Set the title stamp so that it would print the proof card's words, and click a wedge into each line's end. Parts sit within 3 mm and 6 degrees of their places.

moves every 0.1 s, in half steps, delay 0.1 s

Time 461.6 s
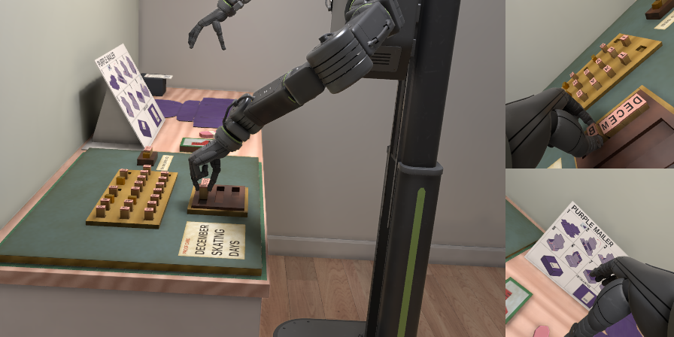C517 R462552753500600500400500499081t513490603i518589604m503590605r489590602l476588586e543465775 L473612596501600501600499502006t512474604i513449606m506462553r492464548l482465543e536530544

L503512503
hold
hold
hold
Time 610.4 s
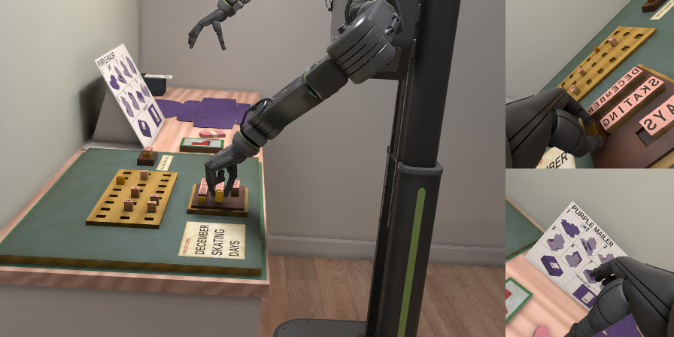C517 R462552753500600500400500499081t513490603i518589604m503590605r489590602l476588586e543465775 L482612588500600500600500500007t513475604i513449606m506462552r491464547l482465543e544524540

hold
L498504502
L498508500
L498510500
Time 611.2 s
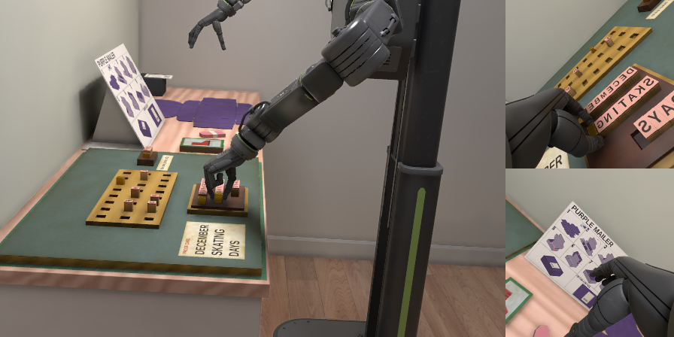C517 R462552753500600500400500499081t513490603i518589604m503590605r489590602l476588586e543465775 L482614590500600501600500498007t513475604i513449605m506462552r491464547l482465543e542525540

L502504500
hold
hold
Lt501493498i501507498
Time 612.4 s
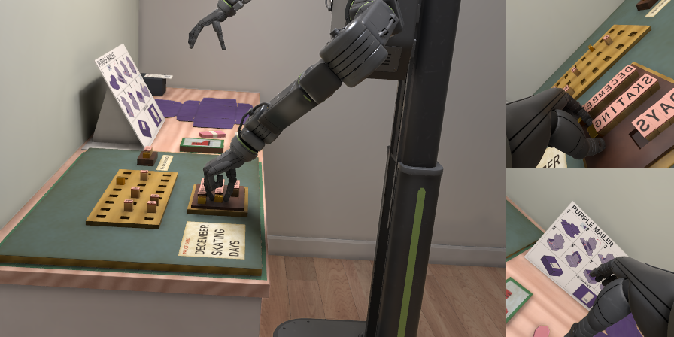C517 R462552753500600500400500499081t513490603i518589604m503590605r489590602l476588586e543465775 L482615590501600500600499498012t513479605i513447605m506462552r491464547l482465543e542526541

L500500500i500496501
hold
L500500500i500496501
hold
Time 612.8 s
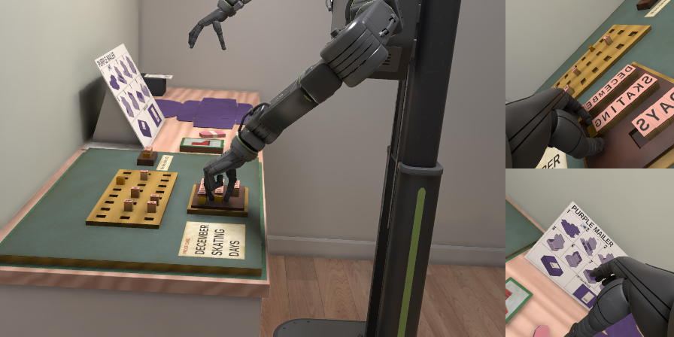C517 R463552753500600500400500499081t513490603i518589604m503590605r489590602l476588586e543465775 L482615590501600500600499498011t513478605i513446605m506462552r491464547l482465543e542526541

L502500500
Li499495501
hold
L502494502
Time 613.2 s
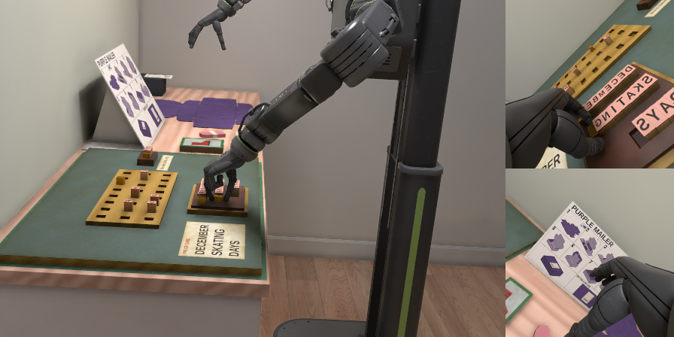C517 R462552753500600500400500499081t513490603i518589604m503590605r489590602l476588586e543465775 L482615590501600500600499498011t513478605i513446605m506462552r491464547l482465543e542526541

L502484502
L498472502t500502500i499491500m500501502r500500501l500500501
L493462504m500501505r500501503l500501503
L477458509
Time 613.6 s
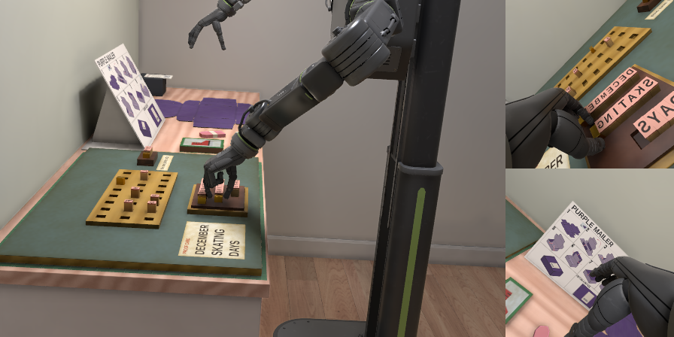C517 R462552753500600500400500499081t513490603i518589604m503590605r489590602l476588586e543465775 L482613590501600500600499498015t513479605i512440606m506462554r491464548l482465543e543525540

L453458518m500500505r500501505l501501504e467488509
L425464530i500498500m499500505l500500503e437494522
L399474542500498500500i501503500r500500503e409500536
L379482548i501504500m500500503r500500502l500500501e396502547
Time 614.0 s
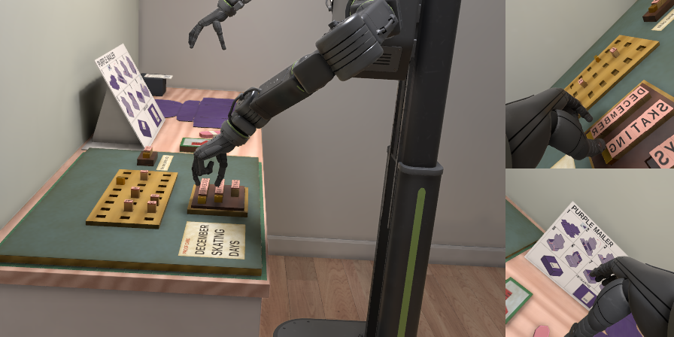C517 R463552753500600500400500499081t513490603i518589604m503590605r489590602l476588586e543465775 L474607593501600500600499498017t513480605i512436606m505463560r492466553l482467548e539523541

L370488552500498502500i500504500r500500502l500500501
L366492553
L367494555
L367496555498498502500l501500501e399510583
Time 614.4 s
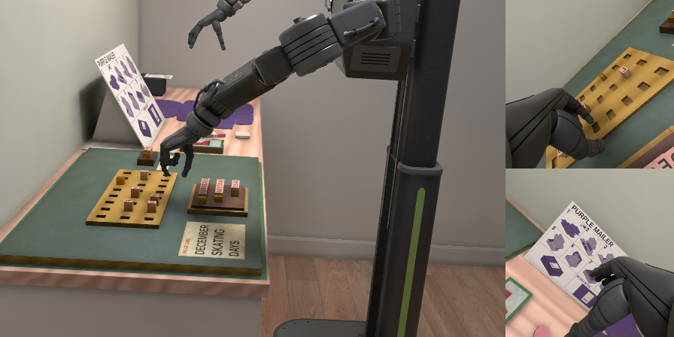C517 R462552753500600500400500499081t513490603i518589604m503590605r489590602l476588586e543465774 L454605600501600501600499499016t513480605i512440606m506463562r492466555l481467549e523524549

L367496555e403508590
L372500552e410506595
L385504547l500501500
L406508539501500504500
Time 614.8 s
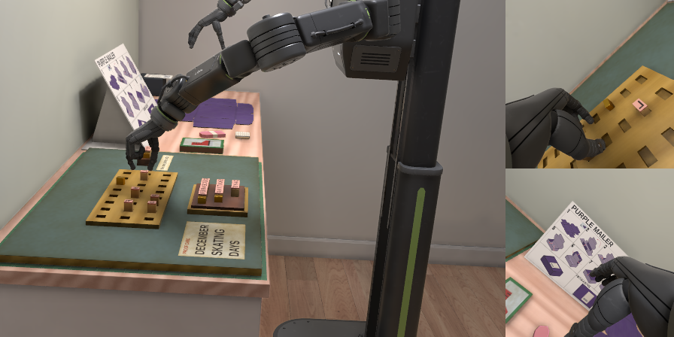C517 R462552753500600500400500499081t513490603i518589604m503590605r489590602l476588586e543465774 L434605609501600500600499500015t513480605i512441606m506463562r492466555l482467550e508525562

L434516526
L462520514
L483516506
hold
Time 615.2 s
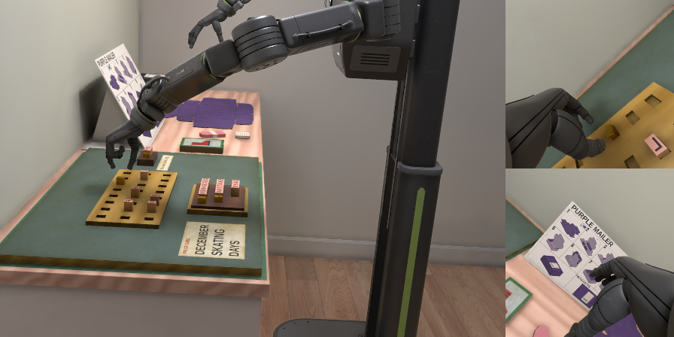C517 R462552753500600500400500499081t513490603i518589604m503590605r489590602l476588586e544465774 L423608613500600500600500500015t513480605i512441606m506463562r492466555l482467550e501528573

hold
hold
hold
L499516506500518500500
L499532515500534500500
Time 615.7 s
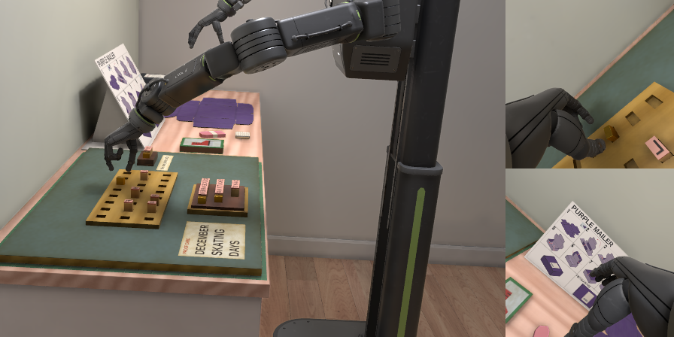C517 R462552753500600500400500499081t513490603i518589604m503590605r489590602l476588586e544465774 L422608614500600500600500500015t513480605i512441606m506463562r492466555l482467550e500529574

L499542516500534500500
L501540512t500496500i500504500
L501530506500510502500t500494500i500506500
L502520502i501507500
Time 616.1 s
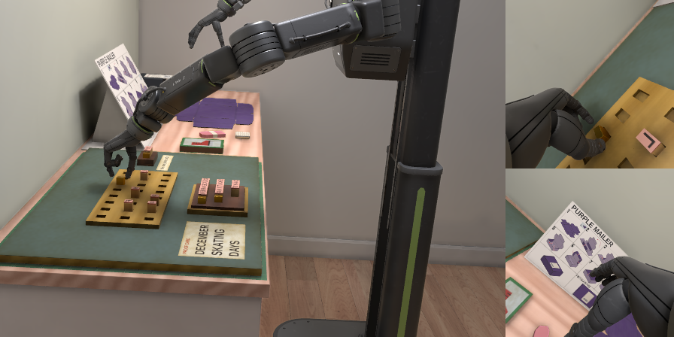C517 R462552753500600500400500499081t513490603i518589604m503590605r489590602l476588586e544465774 L422614616500600500599500485014t513479605i512441606m506463562r492466555l482467550e499531576

Li501507500
Lt500500499i501507500
L502502500t500497499i500503499
Lt500492498i500506498m500500499
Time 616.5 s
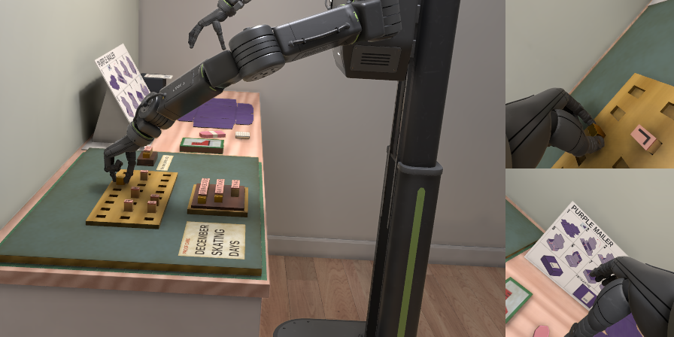C517 R462552753500600500400500499081t513490603i518589604m503590605r489590602l476588586e544465774 L422616616499600501599501483008t513476605i513448606m506463562r492466555l482467550e499533577

L504498499t501487497i502510496m500500497r500500498l501499498
L504492499t501485496i502512496
L502480500m500500497r500500498e496482499
L502464500t501487496m500500497r500500498l500500498
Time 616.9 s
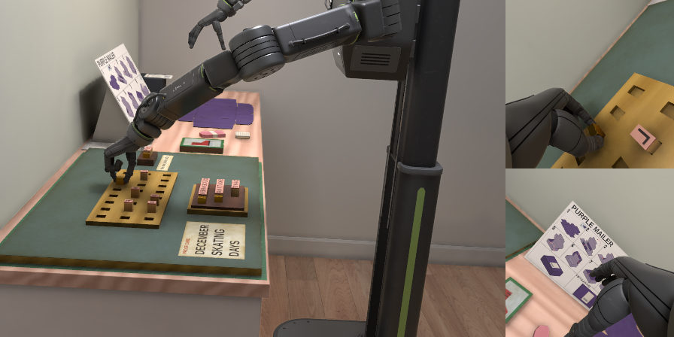C517 R462552753500600500400500499081t513490603i518589604m503590605r489590602l476588586e544465774 L422616616500600500599501483006t513475605i513449606m506463560r492466554l482467548e499533577

L508446498r500500498
L518432496m500500497r500500498l500500498
L541438489500498500500
L568450483500496500500i502513495m500500498r500500498l500499498
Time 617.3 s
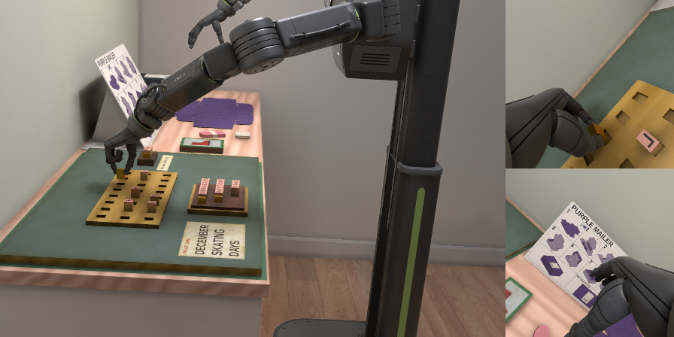C517 R462552753500600500400500499081t513490603i518589604m503590605r489590602l476588586e544465774 L422610616499600500599501483006t513474604i513449606m506463557r492466551l482467546e500528574

L597468475500494500500m500500498r500500498
L618480471500492498500e563484421
L630490468500490498500i502512496m500500498r500499498l500499498
L636496467500490498500
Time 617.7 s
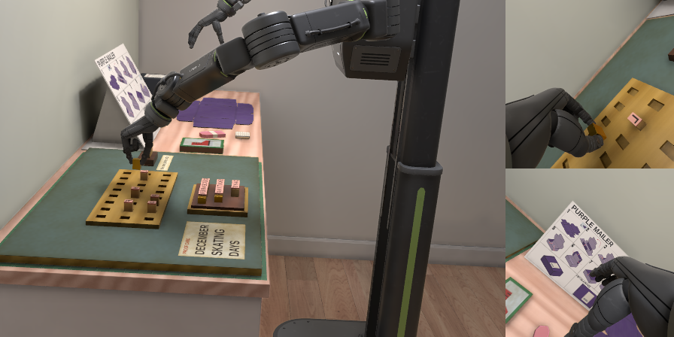C517 R462552753500600500400500499081t513490603i518589604m503590605r489590602l476588586e544465774 L434603613499600500599501486006t513474604i513449605m506463554r492466549l482466544e507525563

L636500469502490500500
L638500468502490500500
L638500466502490500500r500499499e587498440
L638500466500490498500
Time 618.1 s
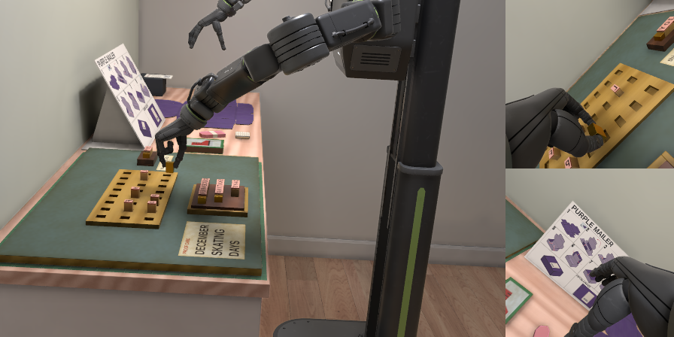C517 R462552753500600500400500499081t513490603i518589604m503590605r489590602l476588586e543465774 L455603608499600500600501491006t513474604i513449605m506463553r492465548l482465543e520525552

L638500466500490498500
L636502469500490498500
L627504471500492498500
L609506475500494498500
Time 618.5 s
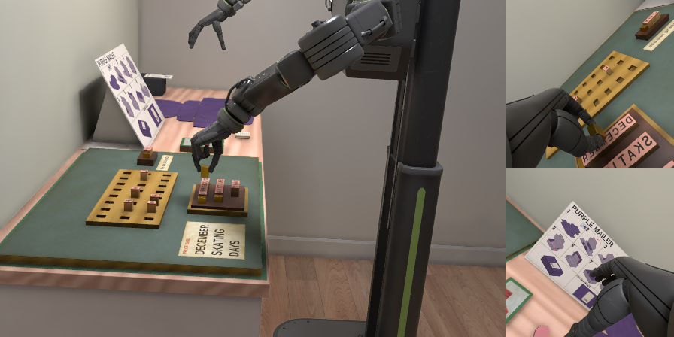C517 R462552753500600500400500499081t513490603i518589604m503590605r489590602l476588586e543465774 L476603602499600500600501497006t513474604i513449605m506463553r492464547l482465543e534524543

L582512480500496498500
L553518489
L529530494
L514538497
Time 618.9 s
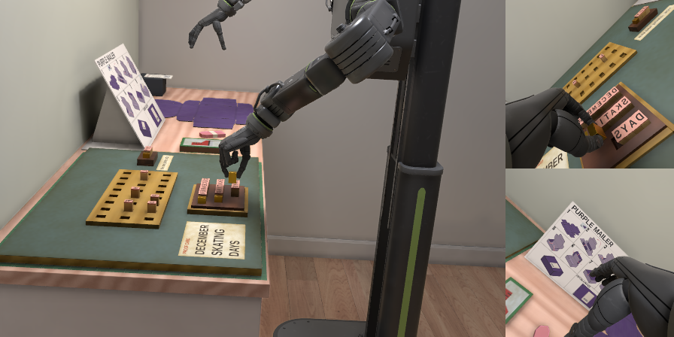C517 R463552753500600500400500499081t513490603i518589604m503590605r489590602l476588586e543465774 L490604599499600500600501499006t513474604i513449605m506463553r492464547l482465543e544524540

L506540499
L504532501
L504522501
L502510502
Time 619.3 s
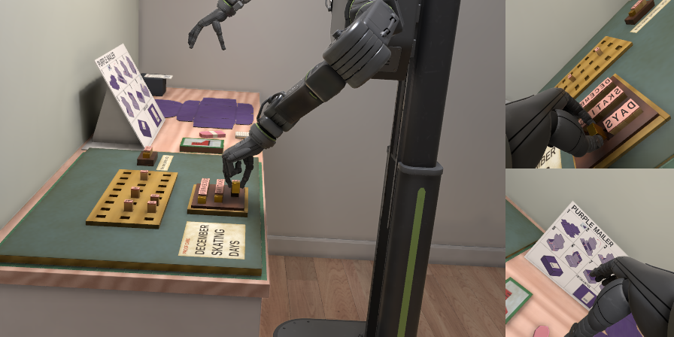C517 R462552753500600500400500499081t513490603i518589604m503590605r489590602l476588586e543465774 L491610599500600500600500500006t513474604i513449605m506463553r492464547l482465543e543526540

hold
hold
hold
L500500502
L501500506
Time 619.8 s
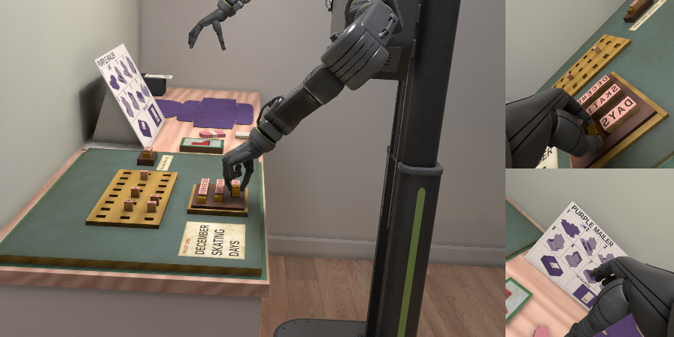C517 R462552753500600500400500499081t513490603i518589604m503590605r489590602l476588586e543465774 L491612599500600500600500500006t513474604i513449605m506463553r492464547l482465543e542527541

L500500510
L500502510
L500504508
L499506504e487502505
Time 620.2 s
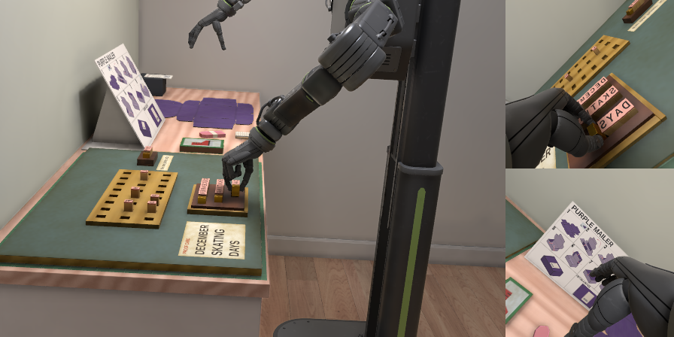C517 R462552753500600500400500499081t513490603i518589604m503590605r489590602l476588586e543465774 L491612600500600500600500500006t513474604i513449605m506463553r492464547l482465543e541528541

L498508500e485502507
L498510500
L500512500
L500510500
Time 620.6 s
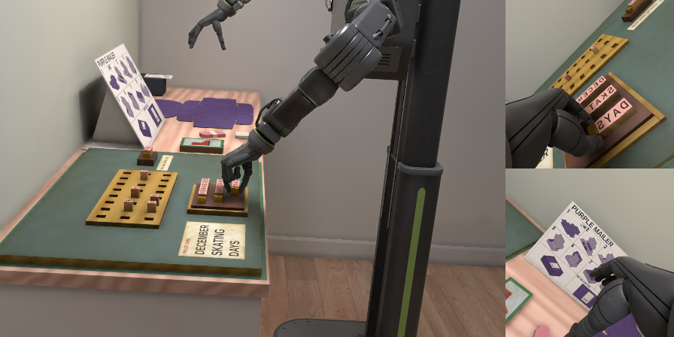C517 R462552753500600500400500499081t513490603i518589604m503590605r489590602l476588586e543465774 L491614600500600500600500500006t512474604i513449605m506463553r492464547l482465543e539528542

L502510500500500498500
hold
hold
L502498500500500500500t502488497
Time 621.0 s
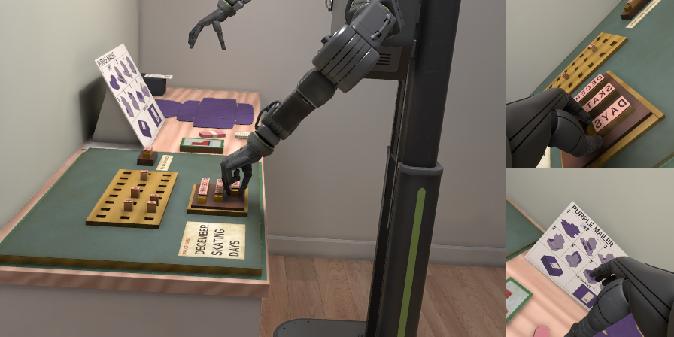C517 R462552753500600500400500499081t513490603i518589604m503590605r489590602l476588586e543465774 L491615600501600500600499500006t512474604i513449605m506463553r492464547l482465543e539529542

hold
hold
hold
hold
hold
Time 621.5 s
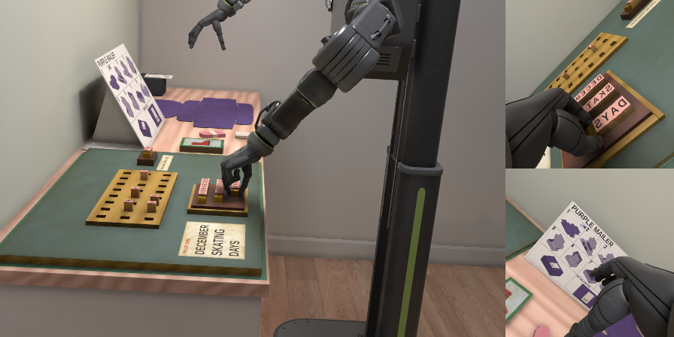C517 R462552753500600500400500499081t513490603i518589604m503590605r489590602l476588586e543465774 L491615600501600500600499499006t513475605i513449605m506463553r492464547l482465543e539529542

hold
L500500500t501494498i501506498
Lt500501500i500499500
hold
L502500500t500501500i500498500
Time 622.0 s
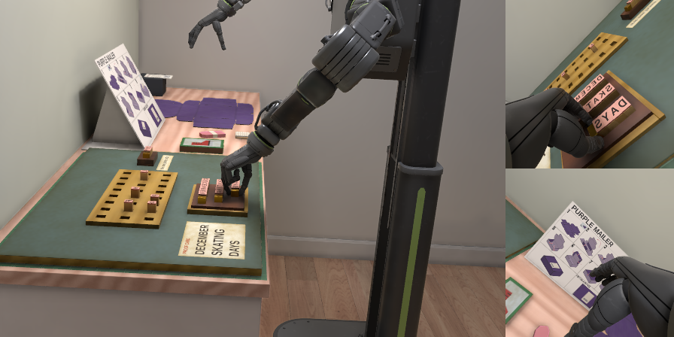C517 R462552753500600500400500499081t513490603i518589604m503590605r489590602l476588586e543465774 L491615600501600500600499500008t513476605i513448605m506463553r492464547l482465543e539529542

Lt500501500i499497500
Lt500503500i499496500
hold
Lt500501500i499496500
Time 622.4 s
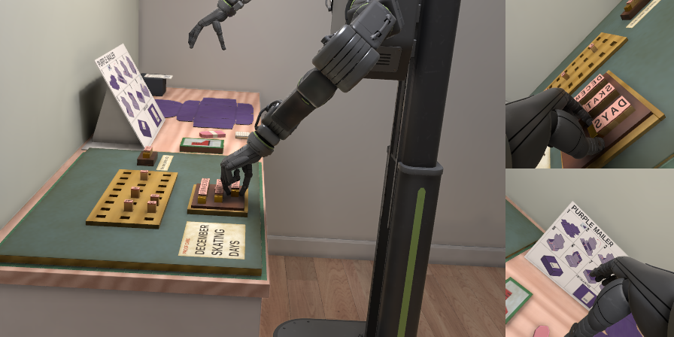C517 R462552753500600500400500499081t513490603i518589604m503590605r489590602l476588586e543465774 L491615600501600500600499499011t512478605i513447605m506463553r492464547l482465543e539529542

Li499496500
Li499495501
hold
hold
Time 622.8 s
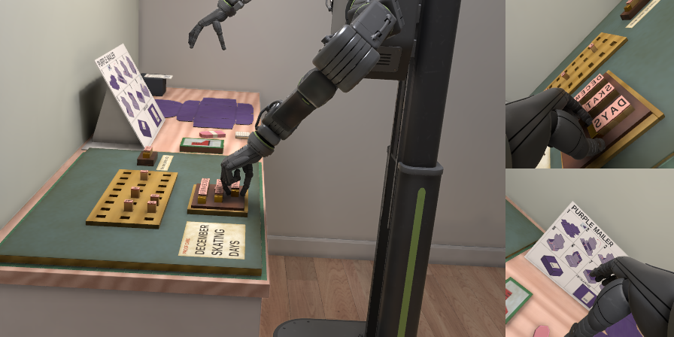C517 R462552753500600500400500499081t513490603i518589604m503590605r489590602l476588586e543465774 L491615600500600500600499499012t512479605i513446605m506463553r492464547l482465543e539529542

L500500500i500495501
Li500495500
Li499494500
L500498500i499494500
L500490500
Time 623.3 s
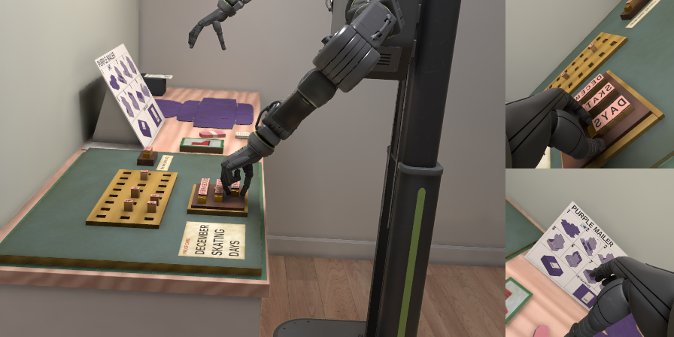C517 R462552753500600500400500499081t513490603i518589604m503590605r489590602l476588586e543465774 L491615600500600500600500499012t512479605i513446605m506463553r492464547l482465543e539529542

L500480500i499493501
L502470498
L503462495
L505464495i500499501
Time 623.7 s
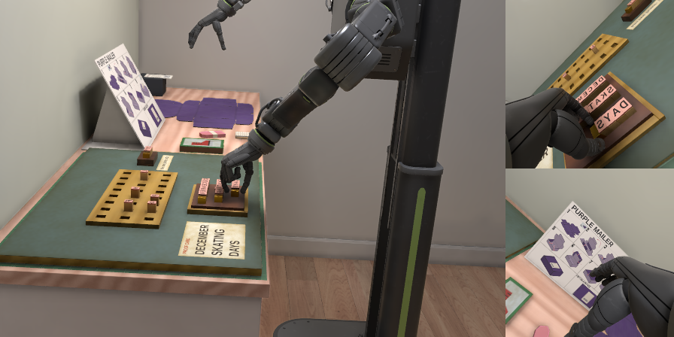C517 R462552753500600500400500499081t513490603i518589604m503590605r489590602l476588586e543465774 L491613600501600500600499500014t512479605i512441605m506463553r492464547l482465543e540528542

L507470492500500502500t500499500i501503500m500501503r500500501l500501502
L505480495i501504500m500500505r500501503l500501503
Lm500500505r500503504l500502505
Lm500500505r500501505l500500503
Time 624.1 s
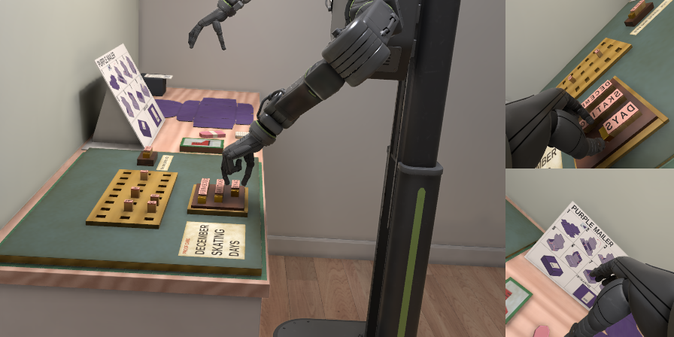C517 R462552753500600500400500499081t513490603i518589604m503590605r489590602l476588586e543465774 L491608599500600500600500500013t513478605i513442606m506463556r492464548l482466544e543525540

Li500501500m499500504l500500503
Lm499501503r500500503
Lm500500502r500500503l501501502
Ll501501502
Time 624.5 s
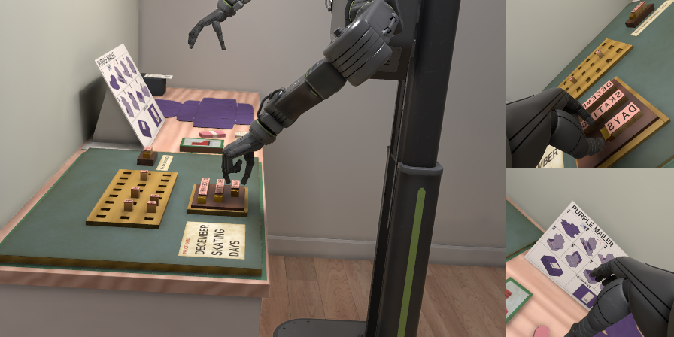C517 R462552753500600500400500499081t513490603i518589604m503590605r489590602l476588586e543465774 L491608599500600500600500500012t513478605i513443606m505464561r492466554l482467549e543525540

Lt505497500i500496500m500500502
Lt526486497i500482500m499497517r500503506l500500501
Lt540470486i503458492m497474539r498492530l499500513
Lt537457472i507446479m497430535r495456545l493479535
Lt514452464i508457476m499416508r494418524l485443529
